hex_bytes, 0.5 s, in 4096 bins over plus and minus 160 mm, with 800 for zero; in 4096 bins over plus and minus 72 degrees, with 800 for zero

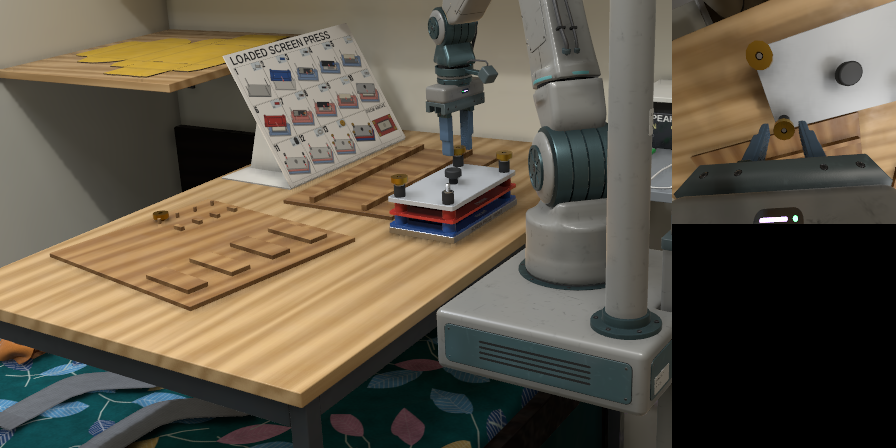R 190 515 1887, 1 100 0, -74 1 -68, 41. Base. Camera 1461, -2 33 94, 100 7 0

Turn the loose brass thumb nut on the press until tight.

7FC8048007FC8061C3A06800800800
